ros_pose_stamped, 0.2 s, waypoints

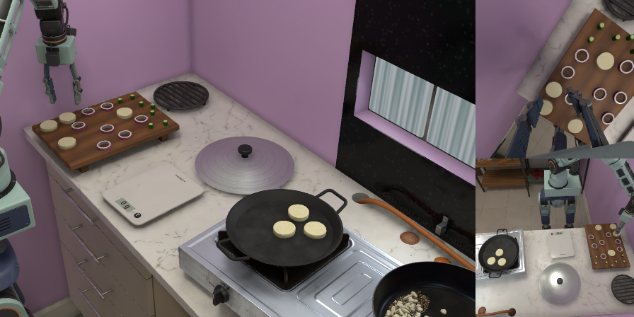R 403 408 127, 4 5 -100, 76 -65 0, 60. Base. Camera -231 -1235 1101, 50 65 -57, 80 -60 2
pose: {position: {x: 0.4030, y: 0.4083, z: 0.1269}, orientation: {x: -0.907, y: -0.419, z: -0.029, w: 0.012}}
gripper: {position: 0.0601}
base: {forward: 0.0000, left: 0.0000, turn_left: 0.000}

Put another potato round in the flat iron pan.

pose: {position: {x: 0.4022, y: 0.4103, z: 0.1103}, orientation: {x: -0.910, y: -0.413, z: -0.031, w: 0.016}}
base: {forward: 0.0002, left: -0.0004, turn_left: 0.000}
